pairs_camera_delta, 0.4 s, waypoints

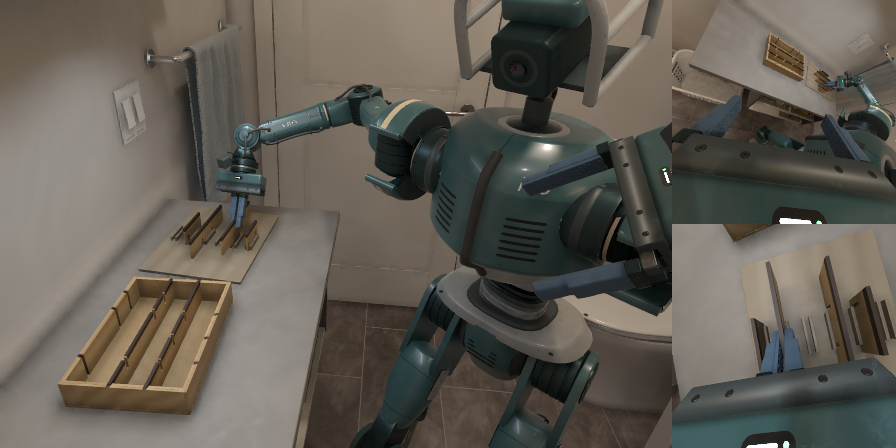R -241 -3 1159, -12 99 -6, -98 -12 14, 4. L 194 8 450, -74 30 60, 15 -80 58, 110. Base. Camera 1502, 3 -87 -50

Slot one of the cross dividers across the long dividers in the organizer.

R: position x=-7 y=-32 z=-64 rotation rx=-0.3 ry=+7.8 rz=+4.3 grip=-4 | L: position x=+0 y=+0 z=+0 | base forward=+0 left=+0 turn_left=+0.0
